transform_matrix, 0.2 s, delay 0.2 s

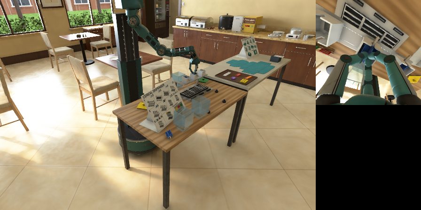R 381 462 953, 0 2 -100, 18 -98 -2, 0, tips 0 -10 152, 7 4 151, -6 4 152. Base. Camera 1655 -775 1613, -73 46 -51, 54 84 -2
matrix: 0.983 0.182 0.000 0.381 0.182 -0.983 0.019 0.462 0.003 -0.019 -1.000 0.953; gripper: 0.000; thumb: 0.000 -0.010 0.152; index: 0.007 0.004 0.151; middle: -0.006 0.004 0.152
base: 0.000 0.000 0.000

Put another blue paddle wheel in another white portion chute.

matrix: 0.983 0.182 -0.001 0.380 0.182 -0.983 0.020 0.462 0.003 -0.020 -1.000 0.943; gripper: 0.010; thumb: 0.000 0.016 0.134; index: -0.003 -0.013 0.141; middle: 0.007 -0.015 0.139
